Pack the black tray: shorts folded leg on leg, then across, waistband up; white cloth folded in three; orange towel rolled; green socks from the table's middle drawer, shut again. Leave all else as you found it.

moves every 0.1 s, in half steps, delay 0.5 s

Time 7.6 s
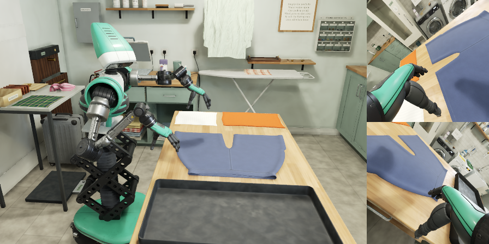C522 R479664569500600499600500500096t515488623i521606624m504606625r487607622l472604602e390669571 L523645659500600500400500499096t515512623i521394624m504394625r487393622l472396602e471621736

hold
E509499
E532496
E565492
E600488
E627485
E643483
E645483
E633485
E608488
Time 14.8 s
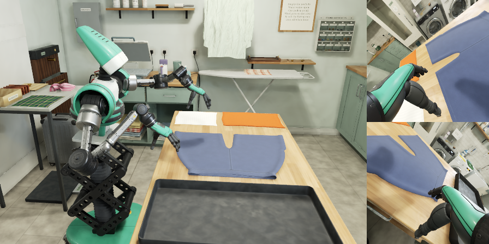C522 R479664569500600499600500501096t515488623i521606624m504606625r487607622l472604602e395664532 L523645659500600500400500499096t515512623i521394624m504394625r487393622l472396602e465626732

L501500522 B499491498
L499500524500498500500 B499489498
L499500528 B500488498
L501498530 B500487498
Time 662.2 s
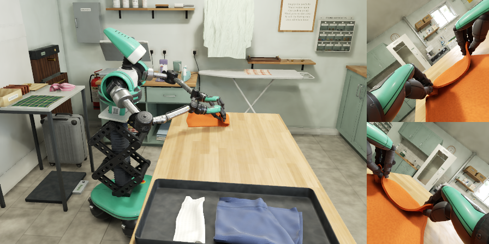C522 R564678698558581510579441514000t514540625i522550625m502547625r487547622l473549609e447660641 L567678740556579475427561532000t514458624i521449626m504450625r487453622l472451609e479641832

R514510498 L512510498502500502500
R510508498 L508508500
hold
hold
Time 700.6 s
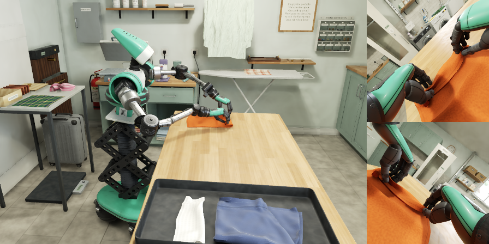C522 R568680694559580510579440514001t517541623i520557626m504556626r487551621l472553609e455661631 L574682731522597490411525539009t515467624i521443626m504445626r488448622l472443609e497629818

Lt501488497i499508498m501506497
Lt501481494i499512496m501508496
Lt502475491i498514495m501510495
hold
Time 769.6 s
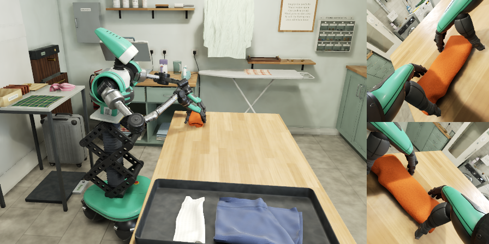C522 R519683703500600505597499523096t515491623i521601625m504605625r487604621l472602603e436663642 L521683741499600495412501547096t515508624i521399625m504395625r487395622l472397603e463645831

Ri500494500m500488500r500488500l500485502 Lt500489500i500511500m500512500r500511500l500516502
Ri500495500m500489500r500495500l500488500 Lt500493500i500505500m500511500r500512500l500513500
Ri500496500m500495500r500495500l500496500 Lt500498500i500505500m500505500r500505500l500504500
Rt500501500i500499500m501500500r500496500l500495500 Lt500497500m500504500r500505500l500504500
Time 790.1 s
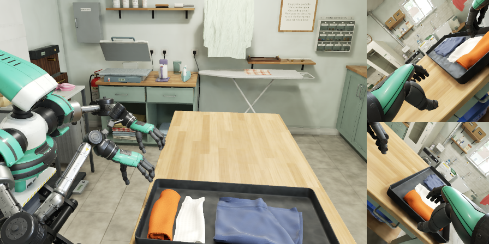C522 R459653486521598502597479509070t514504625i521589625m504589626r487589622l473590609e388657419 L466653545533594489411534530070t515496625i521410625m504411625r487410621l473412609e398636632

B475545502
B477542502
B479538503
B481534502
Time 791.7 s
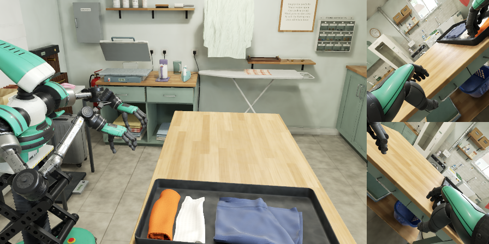C522 R436653544521598502597479511070t514504625i521589625m504589626r487589622l473590609e365657479 L441653604533594490411534528070t515496625i521410625m504411625r487410621l473412609e370636692

L498564484494490476500t500497500i500501500m500501500r500505500l500503499
L500564486494490474500t501487498i500506499m500503499r500504500l500504500
L502562488494490474500t500499500i500502500m500503500
L504562490494490474500t500497500l500502500
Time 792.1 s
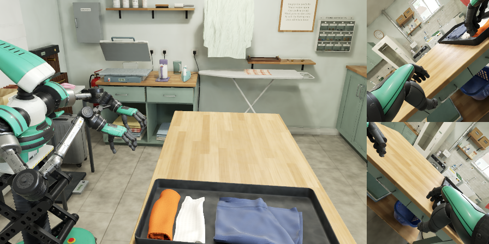C522 R436653544521598502597479511070t514504625i521589625m504589626r487589622l473590609e365657479 L442658603540591490412541525053t515488624i521420625m504420625r487420621l473420610e369639692

L506562490496490474500t500493499i500504500m500502500e496548480
L506564490496490474500t500500501i501500500e498546476
L508562492494490474500t500495500i500503500m500502500
L510564494494490474500t500504501i500498501m500500501
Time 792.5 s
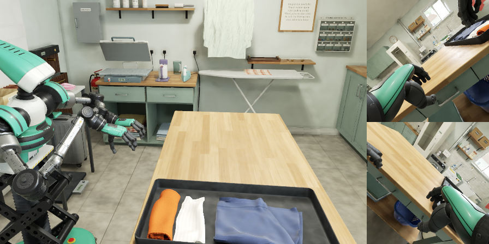C522 R436653544521598502597479511070t514504625i521589625m504589626r487589622l473590609e365657479 L442670600556582490419557517036t515477623i521428625m504426625r487427621l473424609e367648690

L512564496496492476500i500499500
L516564496496496476500m500499500
L524562496498498476500e502534468
L532562494498500476500e509532464
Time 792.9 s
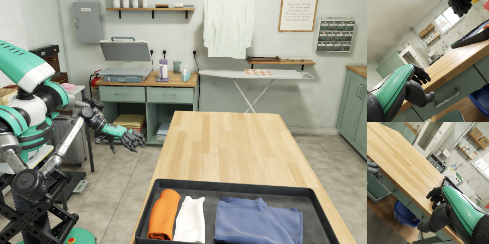C522 R436653544521598502597479511070t514504625i521589625m504589626r487589622l473590609e365657479 L444683598570571491430571510032t515476624i521429625m504428625r487427621l473425609e366658686

L538562495498500478500e511532458
L540564497498500480500e511532454
L534550499498500482500
L524534498498500486500
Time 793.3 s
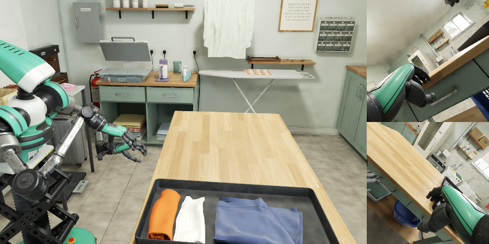C522 R436653544521598502597479511070t514504625i521589625m504589626r487589622l473590609e365657479 L448696597581558493442582505035t515478624i521428625m504428625r487427621l473425609e365667680

L512516498
L504506500
hold
hold
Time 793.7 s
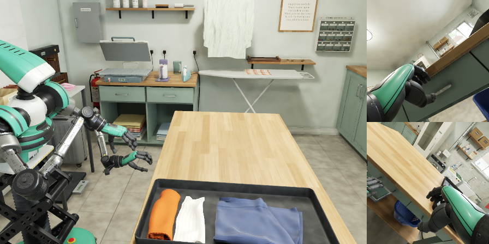C522 R436653544521598502597479511070t514504625i521589625m504589626r487589622l473590609e365657479 L456707597589545492455589504035t515478624i521428625m504428625r487427621l473425609e367673671

hold
L502502500500500496500t500497500i500502500m500503500r500503500l500503500
L506506498500500492500t500496499i500501500m500501500
L512512498498500488500t501490498i500504499m500502499
L516514498498500486500t500499500i500499500m500501500
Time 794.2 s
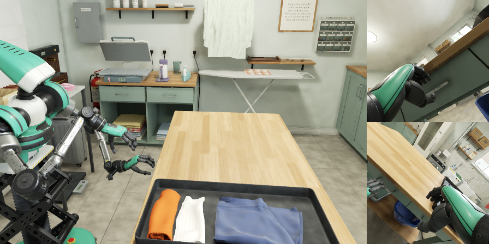C522 R436653544521598502597479511070t514504625i521589625m504589626r487589622l473590609e365657479 L458709597590542492458591504035t515478624i521428625m504428625r487427621l473425609e368674669

L518516498498500484500t500496500i500502500m500502500
L520514498498500484500t499504501i500500501m500501501
L520510498498500486500
L522508496500500488500
L524508496500500490500
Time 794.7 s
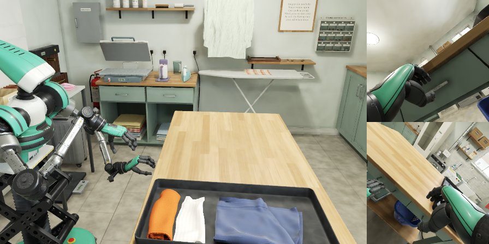C522 R436653544521598502597479511070t514504625i521589625m504589626r487589622l473590609e365657479 L460711596593536491464593503027t516472623i521431625m504430625r487430621l473428609e369676665

L526506496
L522504498
L516502498500500500500
hold
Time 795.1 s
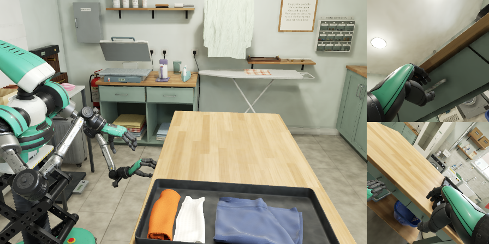C522 R436653544521598502597479511070t514504625i521589625m504589626r487589622l473590609e365657479 L464713596596526491474596502029t515475624i521431626m504431626r487430621l473428609e371678657

hold
hold
hold
Lt500495500i500506500m500506500r500505500l500505500
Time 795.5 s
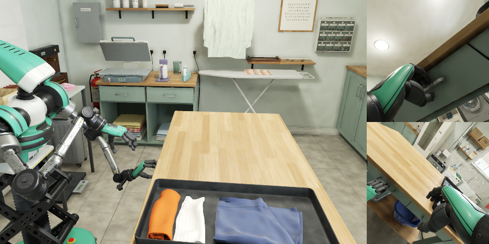C522 R436653544521598502597479511070t514504625i521589625m504589626r487589622l473590609e365657479 L469714596597523491477597502029t515475624i521431626m504431626r487430621l473428609e373679652

hold
Li500506500m500506500r500505500l500505500
Lt500496500i500506500m500506500r500505500l500505500
Lt500496500i500506500m500506500r500505500l500505500
Li500506499m500506499r500505500l500505500
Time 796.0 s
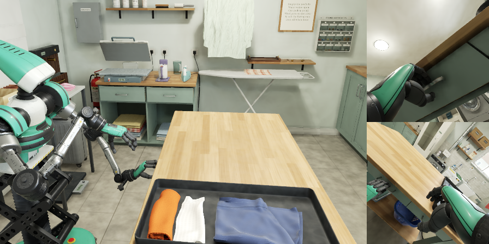C522 R436653544521598502597479511070t514504625i521589625m504589626r487589622l473590609e365657479 L470714595597523491477597502027t515475624i521432626m504432626r487431621l473429609e373679652

Lt500496500i500506499m500506499r500505500l500505500
Lt500496500i500505500m500506500r500505500l500505500
Lt500496500i500499500m501500500r500505500l500505500
Lt500496500i500499500m500499500r501500500l500505500
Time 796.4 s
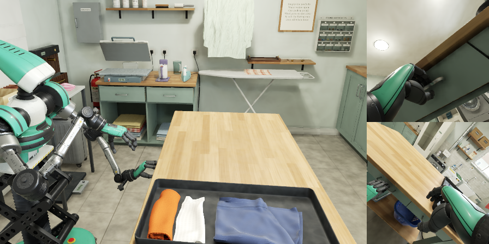C522 R436653544521598502597479511070t514504625i521589625m504589626r487589622l473590609e365657479 L470714595597523491477597502013t515469624i521440626m504441626r487438621l472436609e373679652

Lt500496500m500498499r500499500l500505500
Lt500495500
Lt500495500l501500500
Lt500494498i500504499m500503499r500503499l501502499
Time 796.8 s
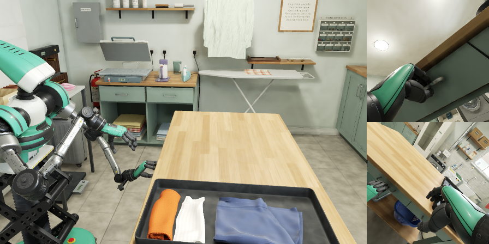C522 R436653544521598502597479511070t514504625i521589625m504589626r487589622l473590609e365657479 L470714595597523491477597502005t515465624i521444626m504445626r487443622l472441609e373679652

Lt502482492i499511496m500507497r501504498
Lt503472486i499516493m501510496r501506498
Lt504471485i499516493
Lt503471485
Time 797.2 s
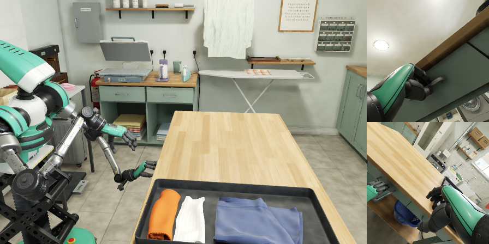C522 R436653544521598502597479511070t514504625i521589625m504589626r487589622l473590609e365657479 L469714595597523491477597503003t515461625i521443626m504443625r487442622l472445610e373679652

hold
Lr501505498l500503499
hold
hold
hold
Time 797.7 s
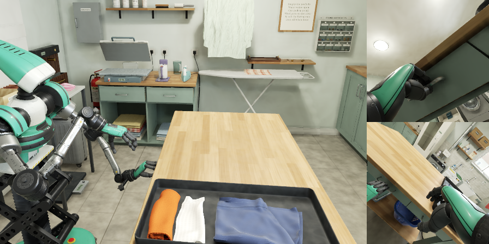C522 R436653544521598502597479511070t514504625i521589625m504589626r487589622l473590609e365657479 L470715596597523492477597503000t516458624i522446625m505447625r488443622l472445609e373679652

hold
L488498502
L478496502498500502500
L464496503498500504500
L456496503498500506500
L452496503498500506500
L454496503498502506500
L454496505498502506500
L454496505498502506500e486494532
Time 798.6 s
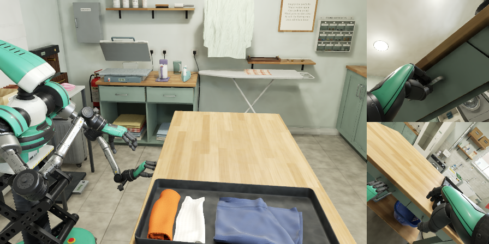C522 R436653544521598502597479511070t514504625i521589625m504589626r487589622l473590609e365657479 L468715596597524492476597503000t516458624i522446625m505447625r488444622l472445609e371679655

L452496505498500506500e486494530
L452496505498500506500
L452496503498500506500
L454496503498500508500
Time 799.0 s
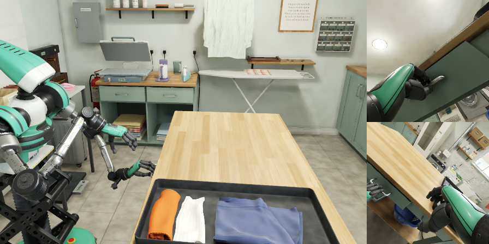C522 R436653544521598502597479511070t514504625i521589625m504589626r487589622l473590609e365657479 L460715596596528492472596504000t516458624i522446625m505447625r488444622l472445609e368679662

L454496505498500508500
L454496505498502508500
L454496505498502508500
L454494505498500508500
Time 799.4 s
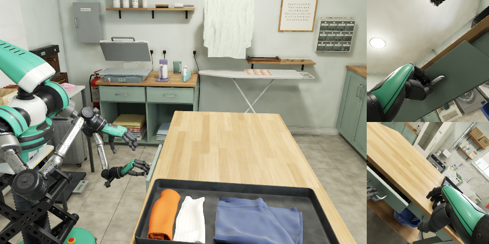C522 R436653544521598502597479511070t514504625i521589625m504589626r487589622l473590609e365657479 L451715597594533492468594504000t516458624i522446625m505447625r488444622l472445609e365678667

L452494505498500508500
L452494505498500508500
L454494505498500508500e488490522
L454494505498500508500
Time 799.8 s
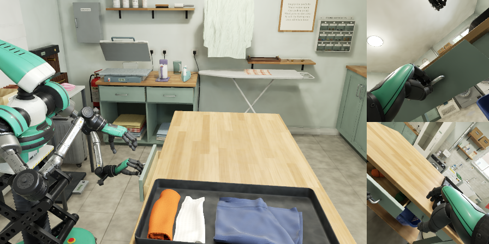C522 R436653544521598502597479511070t514504625i521589625m504589626r487589622l473590609e365657479 L443715598592538492462593505000t516458624i522446625m505447625r488444622l472445609e361677672

L454494505498502508500
L452494505498502508500
L452494505498500508500
L454494505498500508500
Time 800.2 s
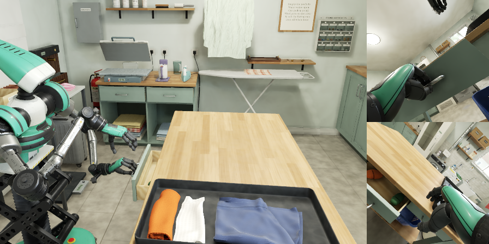C522 R436653544521598502597479511070t514504625i521589625m504589626r487589622l473590609e365657479 L435715599590543493458590505000t516458624i522446625m505447624r488444622l472446609e358677675

L454494505498500508500t503472485i498513494m499505497r500505498l501503499
L456494505498500508500
L462494503498500506500
L472494504498500504500
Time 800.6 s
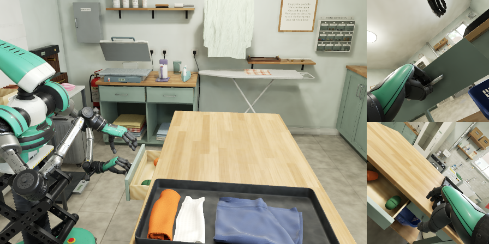C522 R436653544521598502597479511070t514504625i521589625m504589626r487589622l473590609e365657479 L426715599587548493452587505000t516458624i522446625m505447624r488444622l472446609e355675679

L482494504
hold
hold
hold
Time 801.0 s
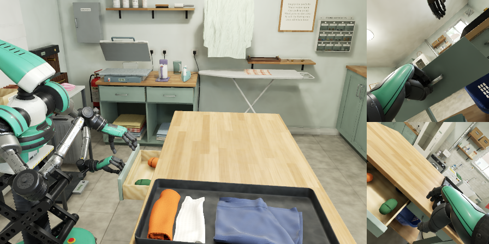C522 R436653544521598502597479511070t514504625i521589625m504589626r487589622l473590609e365657479 L418715600584553493447585506000t516458623i520447624m504448624r488444621l472446609e352674682

Lm501504499l500502500
hold
hold
hold
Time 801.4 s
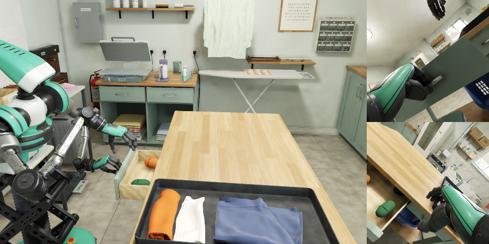C522 R436653544521598502597479511070t514504625i521589625m504589626r487589622l473590609e365657479 L415715600584554493446584506000t516458623i520447624m503448624r488445621l472446609e351674682

hold
hold
hold
R498498506498494500500t501499500i500501500m500502500r500501500l499502499
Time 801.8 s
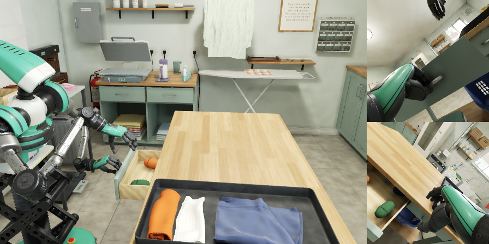C522 R436653544521598502597479511070t514504625i521589625m504589626r487589622l473590609e365657479 L415715600584554493446584506000t516458623i520447624m504448625r488445621l472446609e351674682

R500500512496486502500
R502502520492478502500
R502504524490474502500
R502506526490472502500
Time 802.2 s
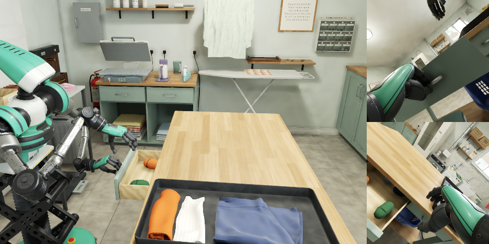C522 R436653544521598502597479511070t514504625i521589625m504589626r487589622l473590609e365657479 L415715600584554494446584506000t516458623i520447624m504448625r488445621l472446609e351674682

R504508524490472504500
R504512524490470504500 Lt502472486i500512495m500504497r501505498l499503499
R504516524490470504500
R504518524492472502500
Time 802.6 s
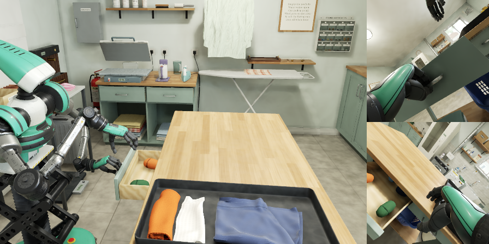C522 R437654546519598501596481520072t515503625i521590625m504591626r487590622l473589609e366657480 L415715600584554494446584506000t516458623i520447624m504448625r488445621l472446609e351674682

R504518524492472502500
R502522524490470504500
R502524524490470504500
R504526522490472502500
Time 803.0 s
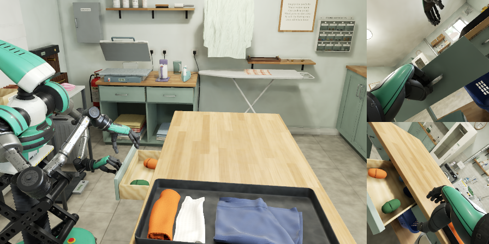C522 R438656551517599497589486543072t515503625i521590625m504591626r487590622l473589609e369656482 L415715600584554494446584506000t516458623i521447624m504448624r488445621l472446609e351674682

R504528522490472502500
R504528524490472504500
R506530522490472504500
R504532522492470504500
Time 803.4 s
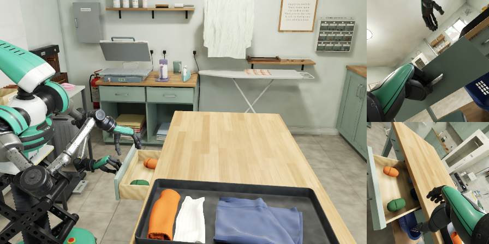C522 R439661556515599493579492561072t515503625i521590625m504591626r487590622l473589609e371656484 L415715600584554493446584506000t516458623i522447624m504448624r488445621l472446609e351674682

R504532522492470502500
R504534522490472502500
R506534522490472502500
R506536522488474502500
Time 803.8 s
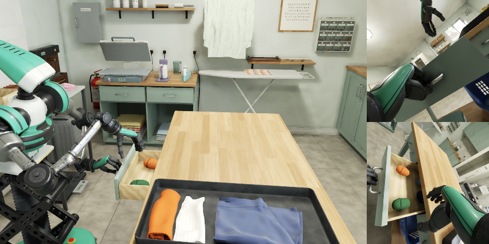C522 R440667560514598489565499576072t515503625i521590625m504591626r487590622l473589609e373656487 L415715600584554493446584506000t516458623i522447624m504448624r488445621l472446609e351674682

R504540522484476502500
R504546522482478502500
R506552522482480500500
R508560522480480500500
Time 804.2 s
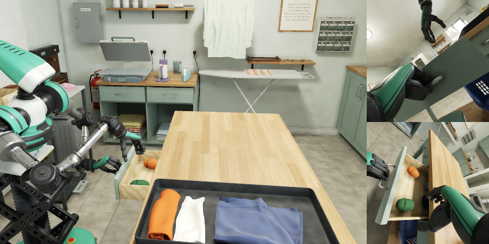C522 R441674565515598486548505587072t515503625i521590625m504591626r487590622l473589609e375656491 L415715600584554493446584506000t516458623i522447624m504448624r488445621l472446609e351674682

R508568520480480500500
R508572520480480500500
R506570520482482500500
R506558516486486498500
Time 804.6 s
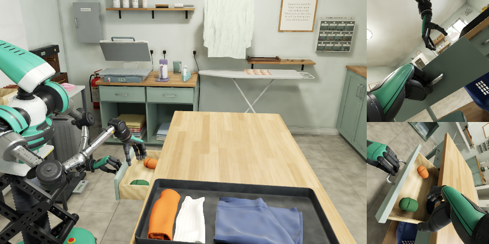C522 R443683569516596478533516593072t515503625i521590625m504591626r487590622l473589609e378656497 L415715600584554493446584506000t516458623i522447624m504448624r488445621l472446609e351674682

R504540510490490498500
R500520504494494500500 Lt501472486i499511496m501503499l498503500
R498506504
hold
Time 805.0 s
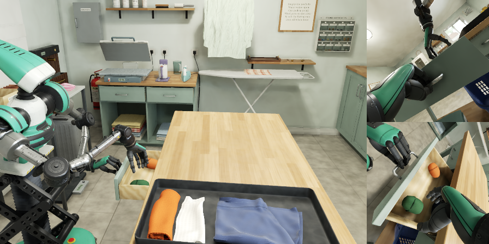C522 R445695572519593468521528594072t515503625i521590625m504591626r487590622l473589609e379657503 L415715600584554493446584506000t516458623i522447624m504448624r488445621l472446609e351674682

Li498511495m500503498l499504499
hold
hold
hold
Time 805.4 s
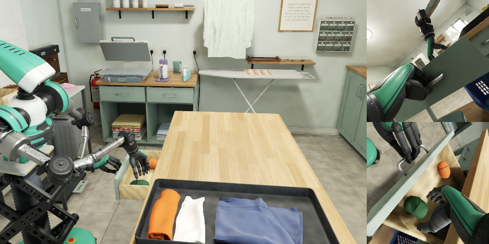C522 R446704574522590462514536592072t515503625i521590625m504591626r487590622l473589609e380659508 L415715600584554493446584506000t516458624i522447625m504448625r488445621l472446609e351674682

R498496502
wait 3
R500506500
R500516500
R500526498
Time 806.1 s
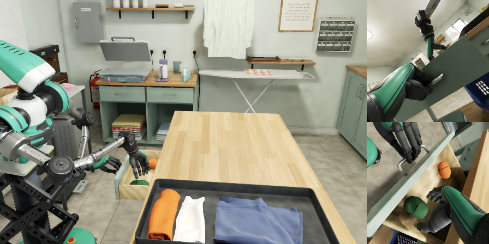C522 R446704574522590462514535593072t515503625i521590625m504591626r487590622l473589609e380658508 L415715600584554494446584506000t516459624i521447625m504448624r488445621l472446609e351674682

R502530498
R502532496
R502534498
R502536496
R502532498e498504500
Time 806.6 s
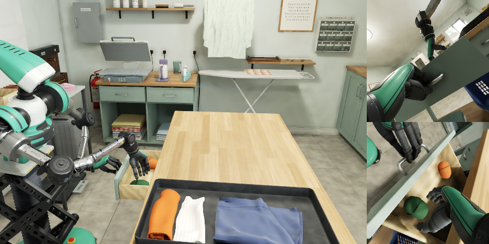C522 R446706574522590462514535593072t515503625i521590625m504591626r487590622l473589609e380660508 L415715600584554494446584507000t516459624i521447625m504448624r488445621l472446609e351674682

R502524498 Ll500505499
R502516500500500498500
hold
R498508498
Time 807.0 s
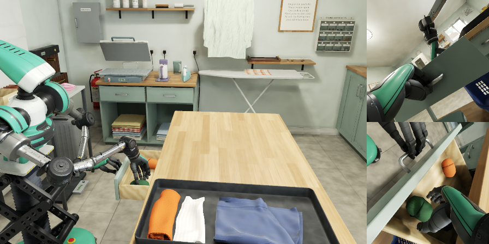C522 R447713573522590462514535593072t515503625i521590625m504591626r487590622l473589609e379661509 L415715600584554494446584507000t516459624i521447625m504448624r488445621l472446609e351674682

Rt500501500i500503500
hold
Ri500504500
Rt500499500i500495500m500495500r500495500l500497500
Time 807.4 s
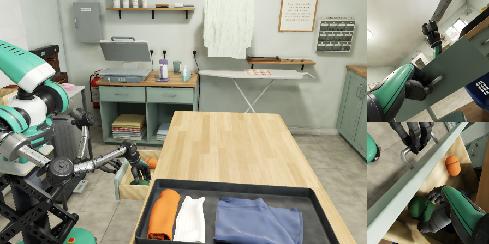C522 R447718573522590463514535593072t515503625i521588625m504591626r487590622l473589609e379662509 L415715600584554494446584507000t516459624i521447625m504448624r488445621l472446610e351674682

Rl500497500
Ri500495500m500495500l499498500
Ri500494500m500495500r500495500l499502499
Rm500495500r500495500l499503498
Rt500499500i500495501m500495500r500495500l499505498
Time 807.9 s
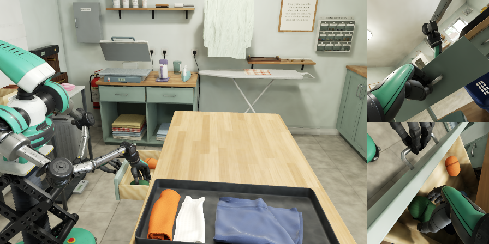C522 R447718573523590463514534593072t515503625i521588625m504591626r487590622l473589609e378662509 L415715600584554494446584507000t516459624i521447625m504448624r488445621l472446610e351674682

Ri500500501m500494500r500495500l499508498 Li499510496m500502499
Ri501501500m500494500r500495500
Rm500494500r500495500
Rm500497500r500495500 Li500510496
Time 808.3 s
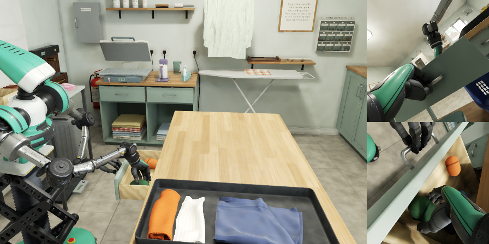C522 R447718573523590463514534593067t515502625i521583625m504585626r487585622l473582611e378662509 L415715600584554494446584507000t516459624i521447625m504448624r488445621l472446610e351674682

Rt500505500i500497500m500499499
Rt500510501i500494500
Rt500513501i500493500m500498499
Rm501497499
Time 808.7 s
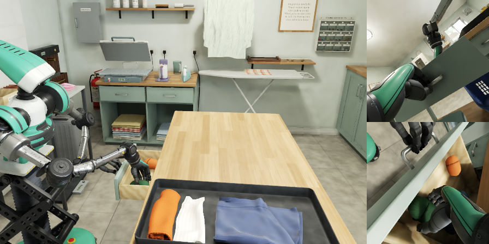C522 R447718573523590463514535593063t515500625i521580625m504577626r487577622l473589609e378662509 L415715600584554494446584507000t515459624i520447625m504448625r488445621l472446610e351674682

Ri500494499m501495499r500499500
hold
Rt501510500
Rr500499500
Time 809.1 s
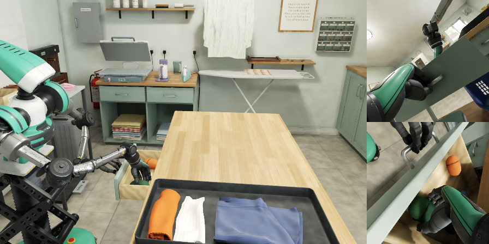C522 R447719573522590463514535593061t515502625i521578625m504577625r487573622l472590609e378662509 L415715600584554494446584507000t516459624i521447625m504448625r488445621l472446610e351674682

hold
Rt501510500i500495500m500495499r500498500 Ll501505498
hold
hold
